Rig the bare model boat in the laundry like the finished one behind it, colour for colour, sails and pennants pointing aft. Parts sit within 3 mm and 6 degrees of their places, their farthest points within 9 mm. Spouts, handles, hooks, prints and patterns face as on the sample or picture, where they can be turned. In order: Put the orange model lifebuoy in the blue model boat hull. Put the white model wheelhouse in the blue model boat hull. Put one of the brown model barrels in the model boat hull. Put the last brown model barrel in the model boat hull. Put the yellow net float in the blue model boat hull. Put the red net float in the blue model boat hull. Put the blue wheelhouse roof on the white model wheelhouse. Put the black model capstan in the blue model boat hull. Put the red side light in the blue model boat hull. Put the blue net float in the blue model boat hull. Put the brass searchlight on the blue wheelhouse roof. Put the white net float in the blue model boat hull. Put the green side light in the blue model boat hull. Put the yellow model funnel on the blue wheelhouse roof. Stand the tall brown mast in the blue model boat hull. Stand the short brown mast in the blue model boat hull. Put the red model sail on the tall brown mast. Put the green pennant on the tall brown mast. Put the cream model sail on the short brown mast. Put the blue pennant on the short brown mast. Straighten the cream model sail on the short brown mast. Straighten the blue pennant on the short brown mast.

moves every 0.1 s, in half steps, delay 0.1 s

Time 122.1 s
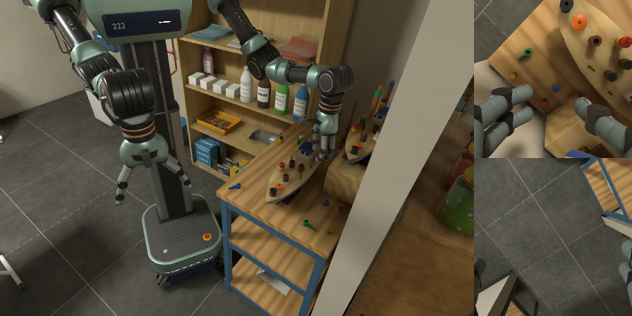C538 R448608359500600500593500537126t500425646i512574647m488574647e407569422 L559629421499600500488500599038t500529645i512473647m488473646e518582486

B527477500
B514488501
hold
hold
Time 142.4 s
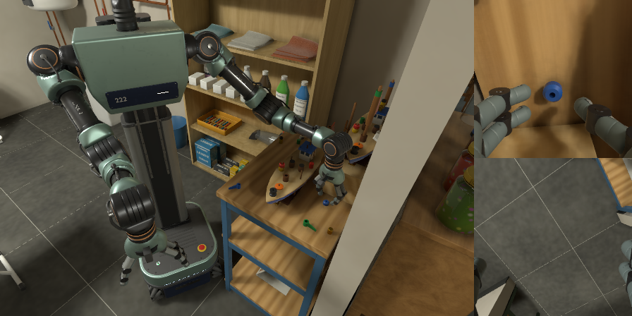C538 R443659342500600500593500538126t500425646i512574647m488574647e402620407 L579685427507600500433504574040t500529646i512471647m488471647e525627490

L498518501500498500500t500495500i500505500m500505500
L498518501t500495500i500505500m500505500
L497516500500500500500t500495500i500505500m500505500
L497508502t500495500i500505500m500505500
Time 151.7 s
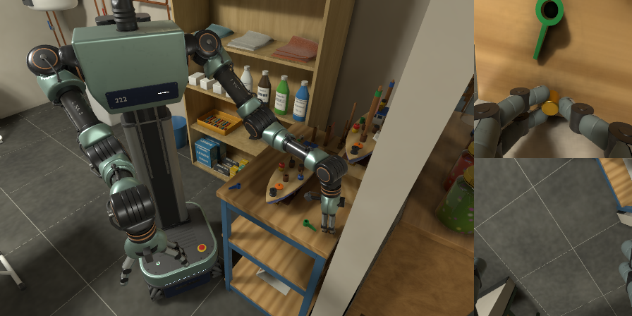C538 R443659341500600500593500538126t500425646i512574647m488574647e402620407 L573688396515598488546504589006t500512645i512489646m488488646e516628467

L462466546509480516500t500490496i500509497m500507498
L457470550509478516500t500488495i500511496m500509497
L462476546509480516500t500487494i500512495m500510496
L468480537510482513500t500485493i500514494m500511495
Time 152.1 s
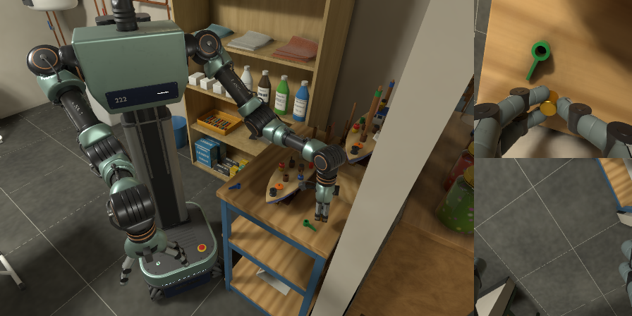C538 R443659342500600500593500538126t500425646i512574647m488574647e402620407 L566682405507600494533503594005t500511645i512489646m488488646e517630474

L475484526507486510500t500487494i500512495m500510496
L480490520505492506500t500490495i500510496m500507497
L488494511502496503500
hold
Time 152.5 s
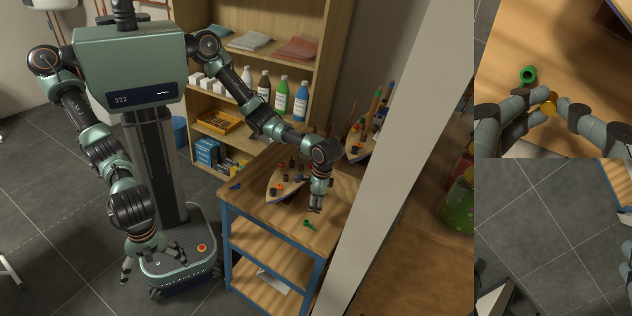C538 R443659341500600500593500538126t500425646i512574647m488574647e402620407 L561679411500600500524500597005t500511645i512489646m488488646e518631478

L498496501
hold
hold
R497492502 L498492501
R497482502e500482497 L498482501e499484496
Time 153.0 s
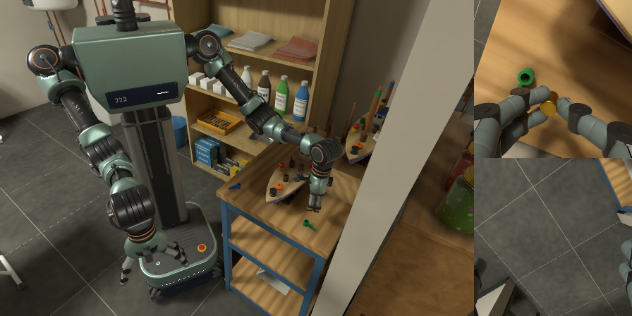C538 R443659341500600500593500538126t500425646i512574647m488574647e402620407 L560679411500600500523500597005t500511644i512489646m488488646e518631478

R498470501e500466497 L497468502e499468496
R498460501e500456497 L497458502e498458494
R497454502e499454496 L497452502e499456496
R497444502e501450494 L498442501e501452494
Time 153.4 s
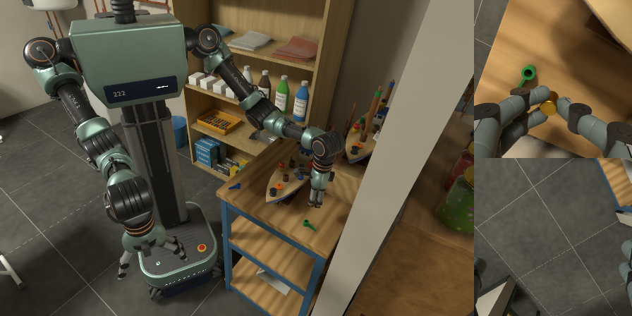C538 R443652342500600500593500538126t500425646i512574647m488574647e402615407 L560672411500600500523500597005t500511644i512489646m488488646e518626478

R497444502e501450494 L498444501e501452494
R497450502e499452496 L497450502e501454494
R497454502e499452496 L496454501e498456494
R497456502e499454496 L496454501e498456494
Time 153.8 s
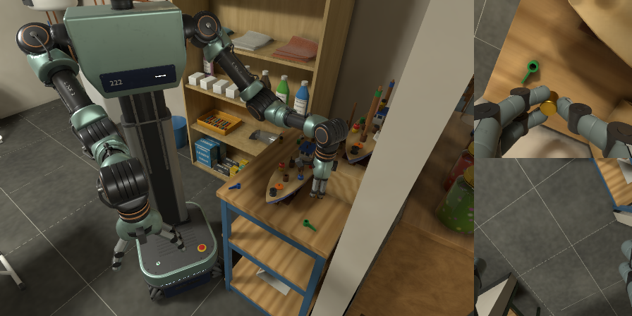C538 R443641342500600500593500538126t500425646i512574647m488574647e403605407 L560662411500600500523500597005t500511644i512489646m488488646e519616478

R497454502e499454496 L498454501e498456494
R498458501e499454496 L498456501e499456496
R498456501e499454496 L498456501e499456496
R496454501e499454496 L497454502e499456496
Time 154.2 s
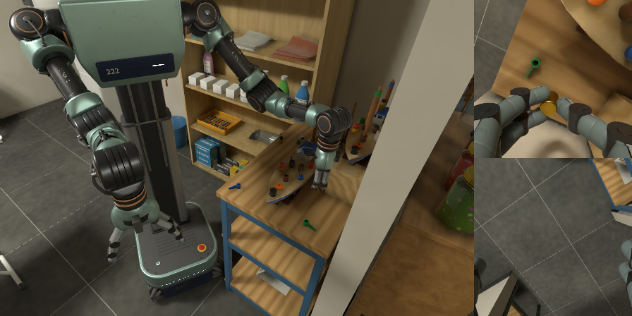C538 R443633342500600500593500538126t500425646i512574647m488574647e403596407 L560653411500600500523500597005t500511644i512489646m488488646e519607478

R496458501e499456496 L497456502e498458494
R497460502e499456496 L497456502e498458494
R497458502e500456497 L496456501e498458494
R497456502e499454496 L497454500e500458493
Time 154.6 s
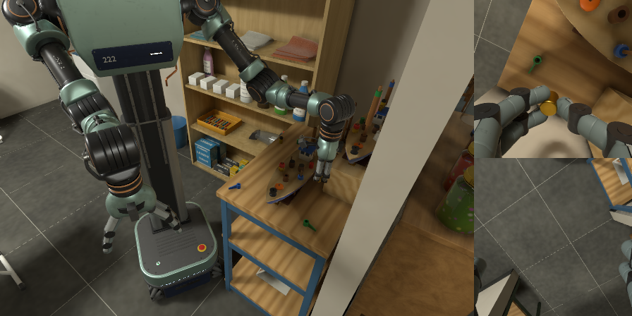C538 R443624342500600500593500538126t500425646i512574647m488574647e403587407 L560644411500600500523500597005t500511644i512489646m488488646e518598478

R497458502e499456496 L498458501e498458494
R497456502e499454496 L497456502e499458496
R497456502e499454496 L497456502e499458496
R497456502e499454496 L497456502e498456494
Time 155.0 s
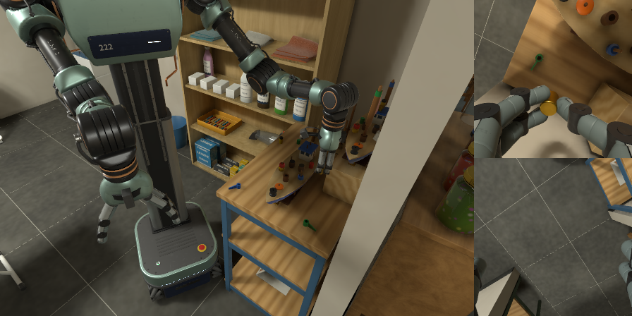C538 R443615342500600500593500538126t500425646i512574647m488574647e403578407 L560635411500600500523500597005t500511644i512489646m488488646e518590478

R496464501e498456497 L498464501e498458494
R496476501e498464497 L497474502e495466494
R497488502e498478497 L497486502e498480494
L496494501
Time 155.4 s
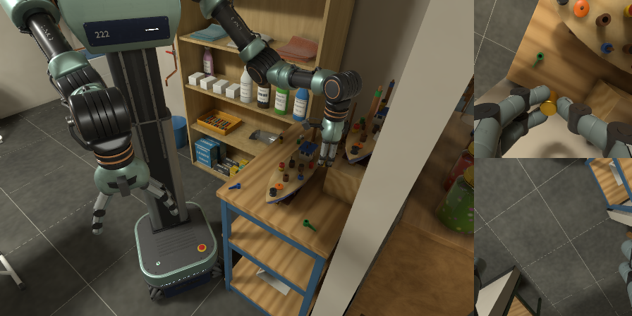C538 R443609342500600500593500538126t500425646i512574647m488574647e402570407 L560629411500600500523500597005t500511644i512489646m488488646e518581478

hold
hold
hold
R496496501
B497503500
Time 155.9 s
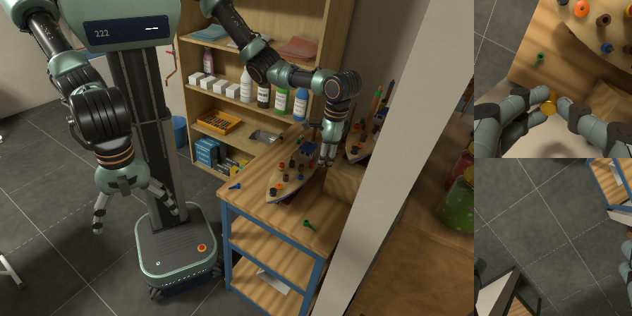C538 R443609342500600500593500538126t500425646i512574647m488574647e402570408 L560629411500600500523500597005t500511644i512489646m488488646e518581478

B489511500
B478522500
B468532500
B461539500
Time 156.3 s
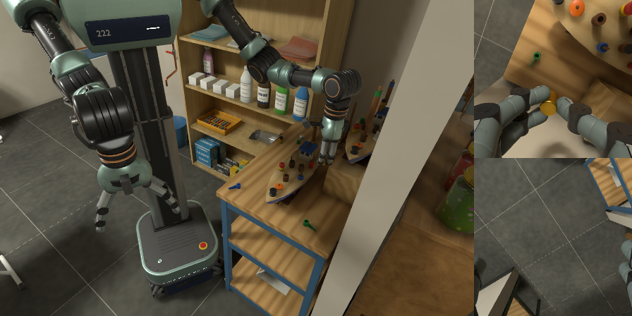C538 R444609345500600501593500538126t500425646i512574647m488574647e405570413 L562629415500600501523499597005t500511644i512489646m488488646e520581484

B456543500
B455544501
R498500497 B457542501
L495498494 B463537500
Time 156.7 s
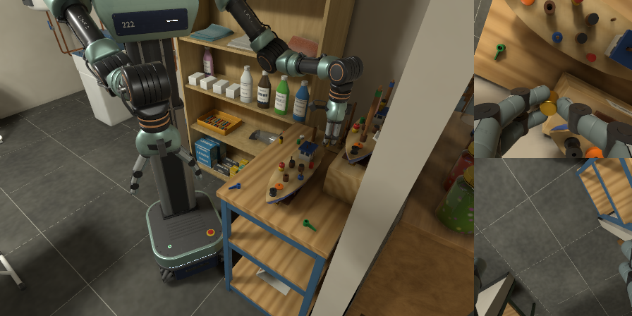C538 R454608367500600500593500538126t500425646i512574647m488574647e414570436 L571629437500600500523500597005t500511644i512489646m488488646e530581507

B469530500
B478521500
B489511500
hold
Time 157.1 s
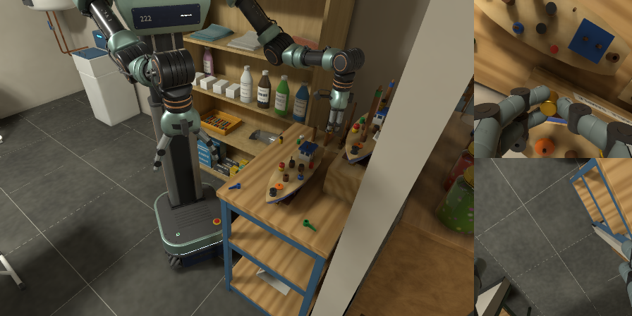C538 R463608388499600500593501538126t500425646i512574647m488574647e421569453 L580629458500600500523500597005t500511644i512489646m488488646e537581524

hold
hold
Lt500490496m500508497
hold
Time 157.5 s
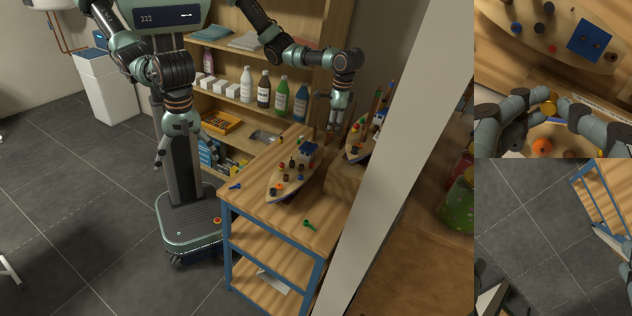C538 R462609387500600500593500538126t500425646i512574647m488574647e421569454 L579629457500600501523500597005t500511644i512489646m488488646e537581524

hold
hold
hold
hold
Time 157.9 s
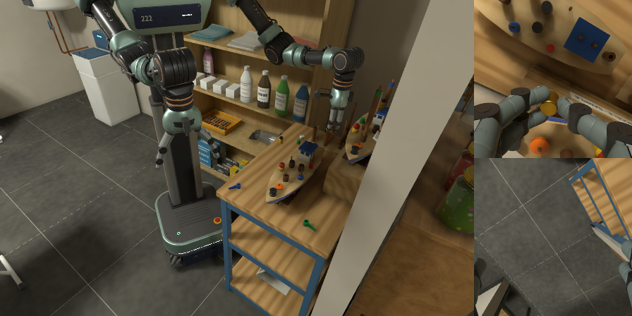C538 R463608389500600500593500538126t500425646i512574647m488574647e422570454 L580629459500600500523500597005t500511645i512489646m488488646e537581525

hold
R497498502 L490506510499496496500
L481516522498492494500
L472530533497486490500
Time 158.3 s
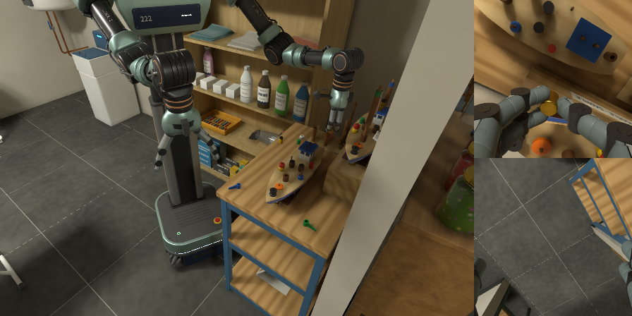C538 R462609388500600500593500538126t500425646i512574647m488574647e422569454 L580629458500600500523500597005t500511645i512489646m488488646e537581526

L464538539498482487500
L456550545495480484500
L455554546494478482500
L458552541495480484500
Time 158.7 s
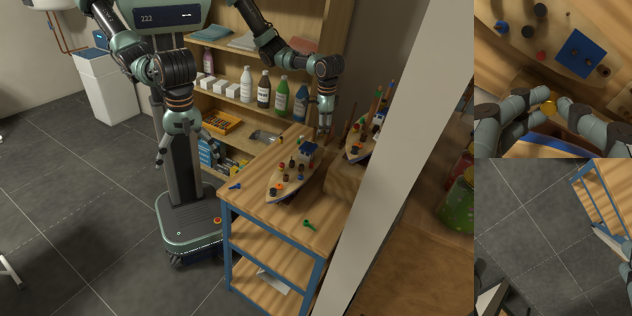C538 R463609389500600500593500538126t500425646i512574647m488574647e422570454 L573638466510599498510501599005t500511645i512489646m488488646e532588538

L465546536496484488500
L478534524497490492500
L486526515498494494500
L492512506
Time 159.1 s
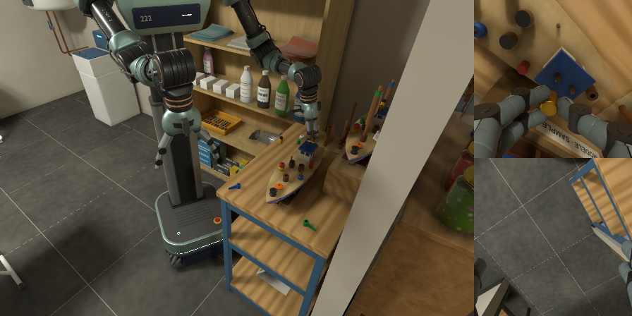C538 R462609388500600500593500538126t500425646i512574647m488574647e422569454 L567648473520598497499503600005t500511645i512489646m488488646e524593549

hold
L498498501
L498498501
hold
L498500501498500504500
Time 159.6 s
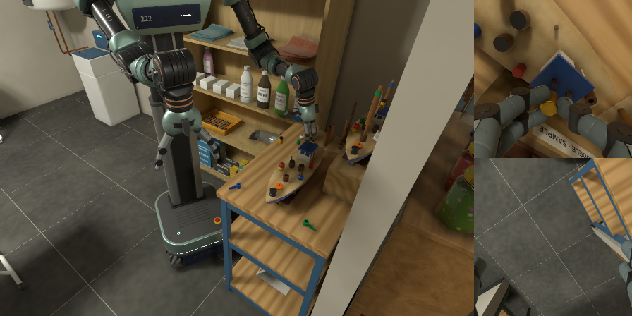C538 R463609388500600500593500538126t500425646i512574647m488574647e422569454 L566650474521598497498504600005t500511645i512489646m488488646e523593549

L498504504496498505500
L500506503496498505500
L498508504498500507500
L500506503496500508500
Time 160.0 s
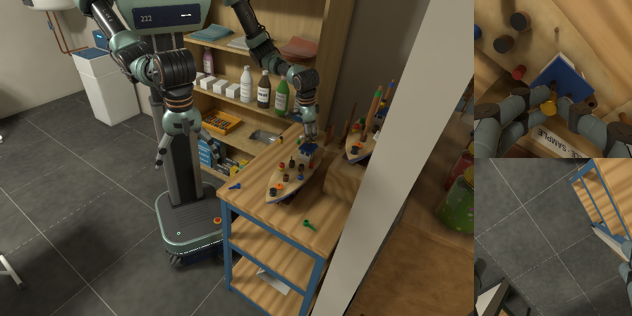C538 R463609388500600500593500538126t500425646i512574647m488574647e422569454 L566651474518598496497505600005t500511645i512489646m488488646e524593550

L498506504495500506500
L498506504
L498508504498500504500
L498514501
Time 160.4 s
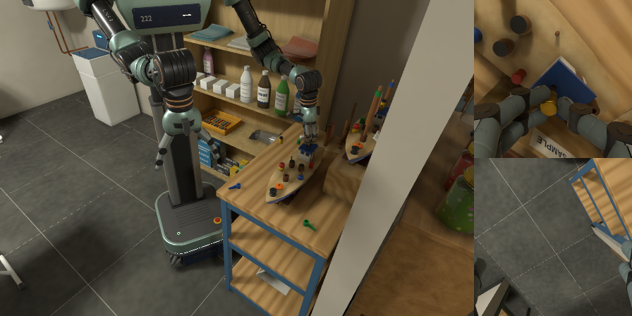C538 R463609388500600500593500538126t500425646i512574647m488574647e422569454 L566653474514599493496508600005t500511645i512489646m488488646e526592552

L498520501
L497526500
L497526502
L497518502t500488495i500512495m500509496
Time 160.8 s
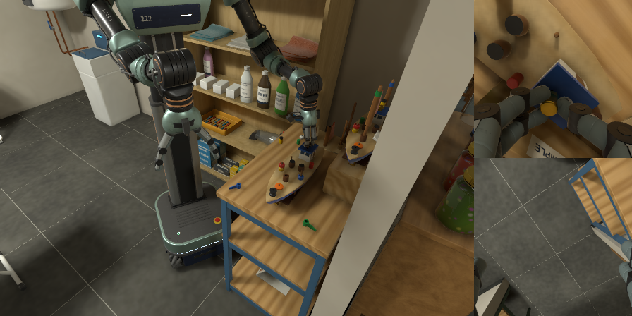C538 R463609388500600500593500538126t500425646i512574647m488574647e422569454 L566657475512599492496508600005t500511645i512489646m488488645e525592551

Lt500486494i500513495m500510496
Lt500485493i500514494m500511495
hold
Lt500489495i500510496m500508497
Lt500496499i500503499m500503499
L497502502t500501500i500499500m500499500
L497500502t500502500i500498500m500498500
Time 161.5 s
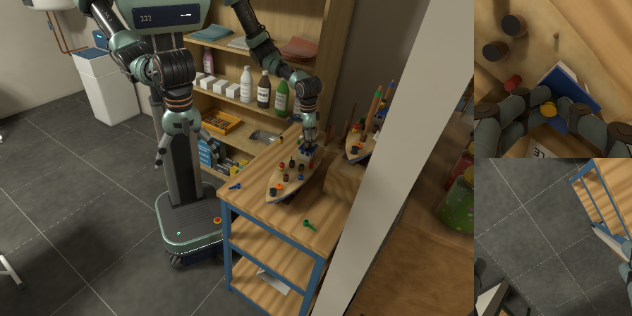C538 R462609388500600500593500538126t500425646i512574647m488574647e422569454 L566659475512599492496508600005t500511645i512490646m488489645e524592550

L498498501t500503500i500497500m500497500
Lt500504500i500496500m500496500
L497494502t500514500i500486500m500486500
L497478502t500520500i500483500m500486501
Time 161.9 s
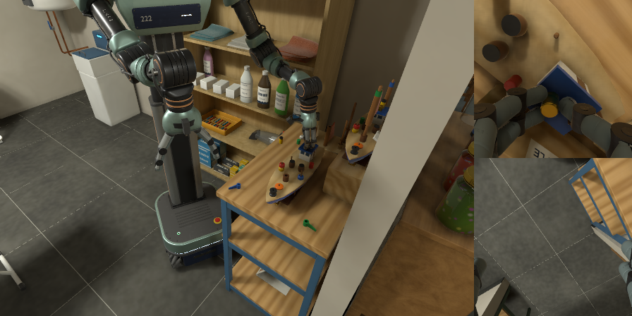C538 R463609388500600500593500538126t500425646i512574647m488574647e422569454 L566659474512599492496508600011t500514645i512486646m488485645e524592550

L498462507t500514500i500487500
L503456530500498500500t500506501i500494501
L510466560500496503500
L514494582501494504500t500499500
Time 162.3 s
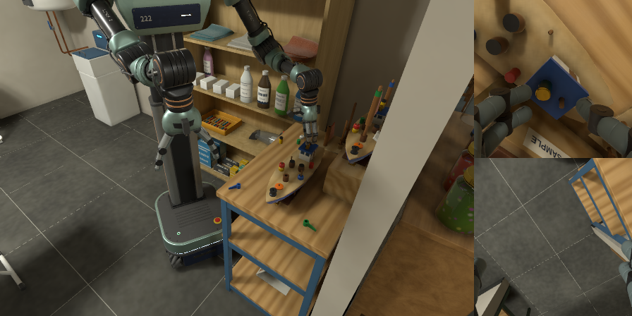C538 R463609388500600500593500538126t500425646i512574647m488574647e422569454 L567653477512599493496508600042t500531645i512472646m488472646e527590554

L516518598502492506500
L516536601500492507500
L516540598500492507500
L514542599502492506500
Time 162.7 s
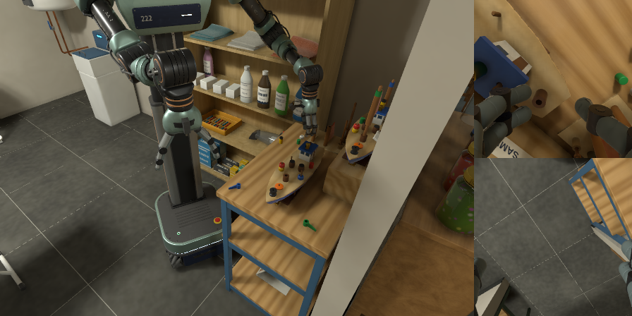C538 R463608389500600500593500538126t500425646i512574647m488574647e422569454 L571657498508599494490507599041t500530645i512471647m488472646e536580571

L514542595501492504500
L515542596501494504500
L516544598502494506500
L516548598502492506500
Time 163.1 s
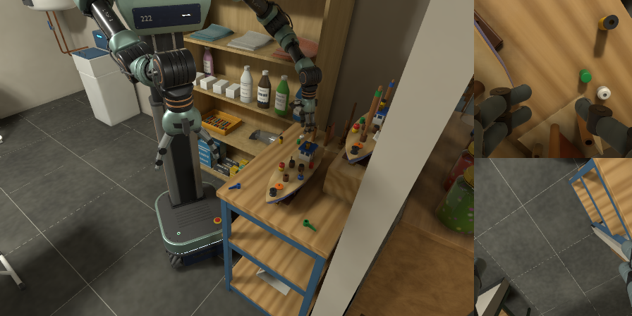C538 R463609388500600500593500538126t500425646i512574647m488574647e422569454 L574666518504600495485506599041t500530645i512471647m488472646e540570582

L514552592501492504500
L510556577501494504500
L506556555500496503500
L501550532
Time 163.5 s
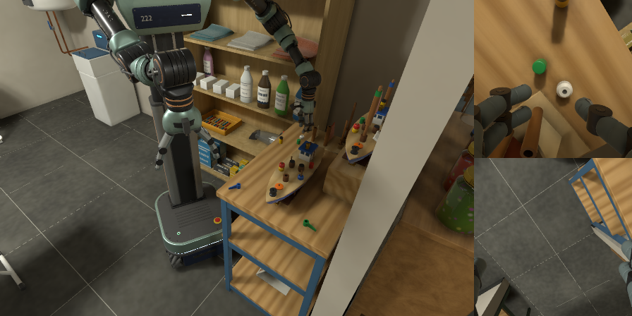C538 R463608389500600500593500538126t500425646i512574647m488574647e422569454 L577676534501600496480504598041t500530645i512471647m488472646e538568586

L500536513
L498518504503500500500
hold
L496498501500500500500
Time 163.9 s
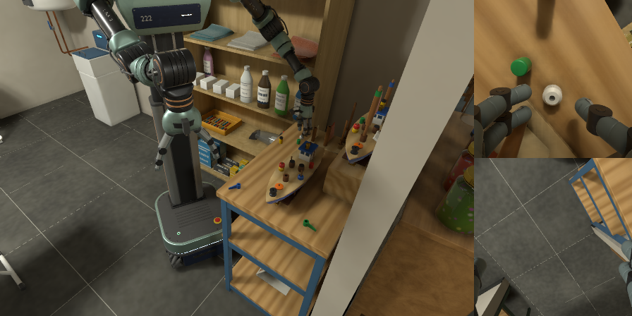C538 R463609388500600500593500538126t500425646i512574647m488574647e422569454 L578685539500600496479504598041t500530645i512471647m488472646e534574583

L497496500
hold
hold
hold
L501506502t500496500i500506499m500504500
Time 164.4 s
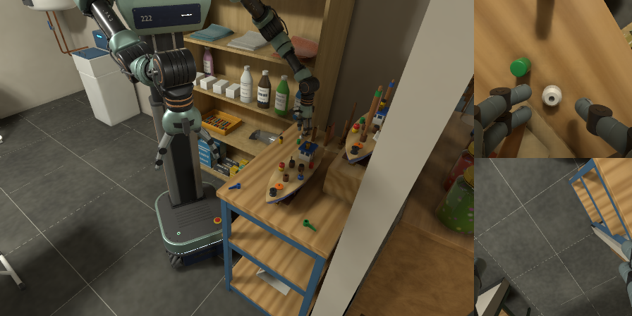C538 R463608388500600500593500538126t500425646i512574647m488574647e422569454 L578685539500600496479504598041t500530645i512471647m488472646e534574583

L501516502
L501520502t500496500i500505500m500504500
L501518502500500497500t500496500i500504500m500504500
L498518501t500496500i500504500m500504500
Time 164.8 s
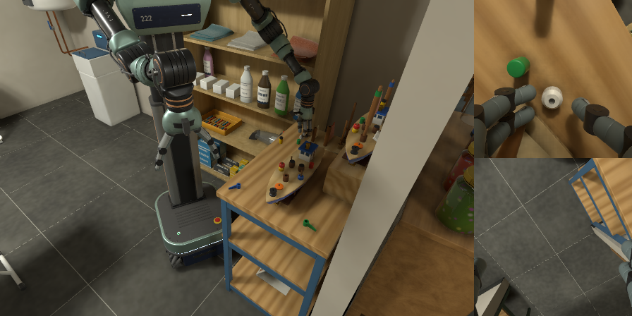C538 R463609388500600500593500538126t500425646i512574647m488574647e422569454 L578688539500600496479504598034t500527645i512476646m488475646e533577581

L497516502t500496500i500505500m500504500
Lt500496500i500505500m500504500
L498500501t500496500i500504500m500504500
Lt500496500i500505500m500504500
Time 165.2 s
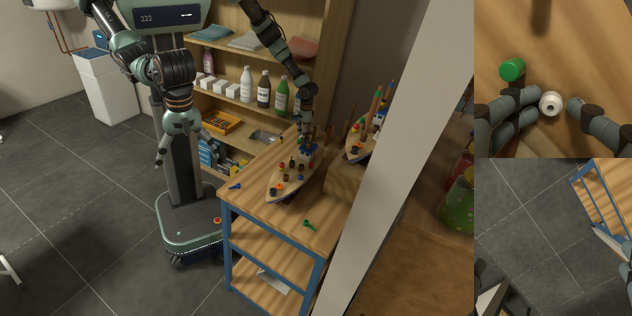C538 R463609388500600500593500538126t500425646i512574647m488574647e422569454 L578691539501600496479504598025t500522645i512481646m488479646e531580578

Lt500496500i500505500m500504500
Lt500496500m500504500
L498494501t500496500i500505500m500504500
L497478500t500501500i500499500m500504500
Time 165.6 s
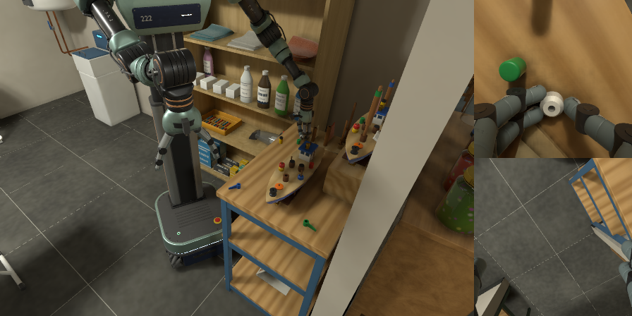C538 R463609388500600500593500538126t500425646i512574647m488574647e422569454 L579691539501600496479504598017t500518645i512485647m488483646e531580578

L495460496t500499500i500501500m500501500
L482440486500498500500t500495498i500504498m500502499
L467430470500496500500t500490496i500507497m500504498
L450434450500494500500m500505498
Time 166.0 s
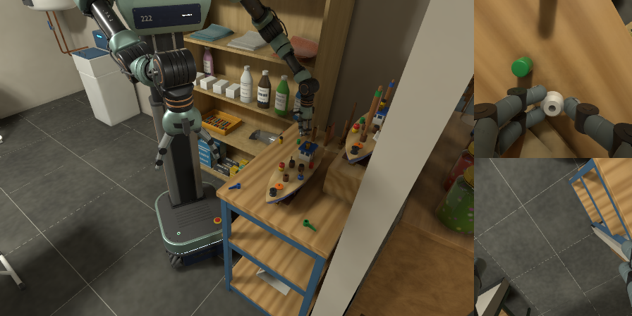C538 R463609388500600500593500538126t500425646i512574647m488574647e422569454 L577684537501600496478504598015t500518646i512486647m488485647e534574583

L436446435500492500500t500491497i500507498m500506498
L429460426498490501500i500508497
L427472422500490503500
L426476418500490500500
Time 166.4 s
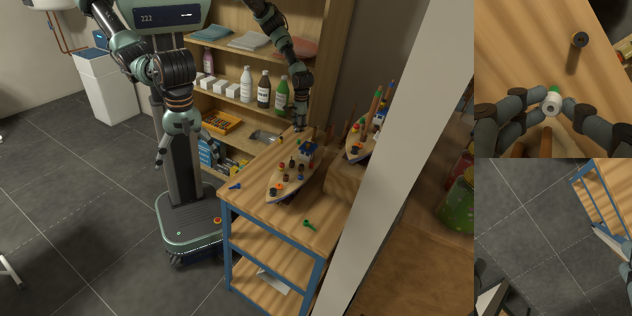C538 R463609388500600500593500538126t500425646i512574647m488574647e422569454 L566673525502600496473504596012t500516645i512487646m488486646e535571587

L431476414500490500500
L441476412500490500500
L448474404500490500500
L463474400500488500500
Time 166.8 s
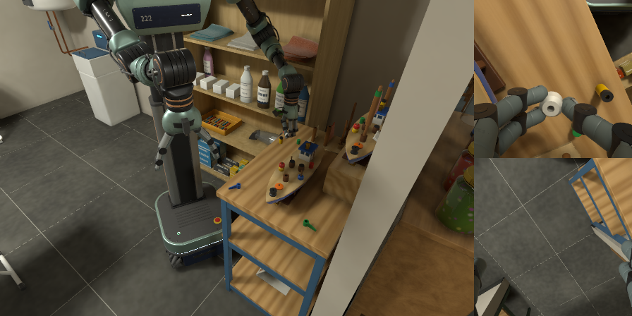C538 R463608388500600500593500538126t500425646i512574647m488574647e422569454 L553669509501600496467504594012t500516645i512487646m488486646e525584579

L474474395498488501500
L488476397500490500500
L499476396500490500500
L512474396500490500500
